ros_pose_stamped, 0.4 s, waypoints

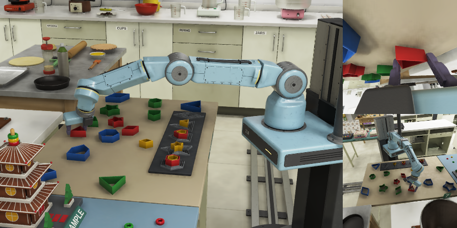R 791 -202 828, 10 -43 -90, 97 23 0, 51. Base. Camera 919 1495 1527, -25 -90 -36, -96 27 0
pose: {position: {x: 0.7909, y: -0.2021, z: 0.8283}, orientation: {x: 0.603, y: 0.766, z: -0.140, w: 0.175}}
gripper: {position: 0.0512}
base: {forward: 0.0000, left: 0.0000, turn_left: 0.000}

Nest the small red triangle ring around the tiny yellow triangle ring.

pose: {position: {x: 0.7848, y: -0.2015, z: 0.8658}, orientation: {x: 0.606, y: 0.763, z: -0.141, w: 0.175}}
gripper: {position: 0.0465}
base: {forward: 0.0000, left: -0.0001, turn_left: 0.000}
